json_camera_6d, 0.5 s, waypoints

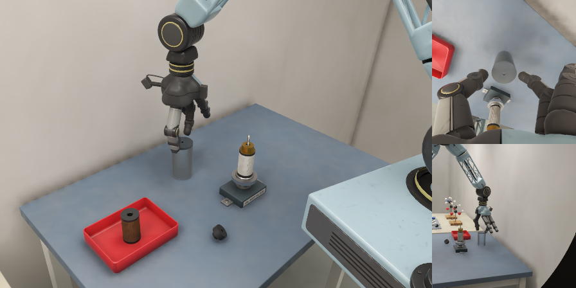R -90 -22 1020, -4 85 53, 28 -50 82, 64, tips 0 -46 176, 30 121 160, 0 42 178, -30 122 159. Camera 1453, 5 -85 -53
{"arm": {"position": [-0.090, -0.022, 1.020], "rotation": [-0.959, -0.184, 0.215, 0.280, -0.498, 0.821], "gripper": 0.064, "thumb": [0.000, -0.046, 0.176], "index": [0.030, 0.121, 0.160], "middle": [0.000, 0.042, 0.178], "ring": [-0.030, 0.122, 0.159]}}

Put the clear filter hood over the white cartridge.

{"arm": {"position": [-0.091, -0.009, 1.028], "rotation": [-0.958, -0.188, 0.216, 0.282, -0.498, 0.820], "gripper": 0.069, "thumb": [0.000, -0.047, 0.176], "index": [0.030, 0.125, 0.157], "middle": [0.000, 0.045, 0.178], "ring": [-0.030, 0.124, 0.157]}}
